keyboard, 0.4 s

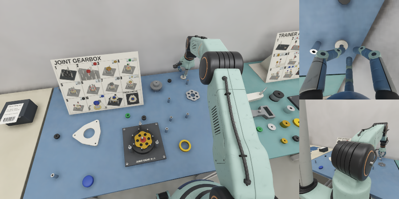R 229 660 729, 1 97 24, 4 -24 97, 23, tips 0 -20 147, 17 10 147, -17 10 147. Base. Camera 700, 0 80 60, 100 0 0

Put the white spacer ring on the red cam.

> a1 f14
